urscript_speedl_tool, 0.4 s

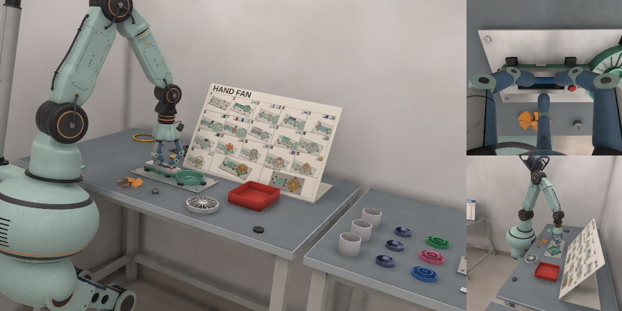R -191 603 1729, 0 100 0, 50 0 -86, 30, tips 0 -22 136, 20 12 136, -21 11 136. Base. Camera 646, 3 30 95, 100 -9 0

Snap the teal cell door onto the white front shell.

speedl(in_tool([0.000, -0.001, -0.033, 0.00, 0.00, 0.00]), a=5)
rq_move(207)
set_thumb([0.000, 0.004, -0.006])
set_index([-0.006, -0.003, -0.008])
set_middle([0.005, -0.001, -0.008])
set_base([0.000, 0.000, 0.000])
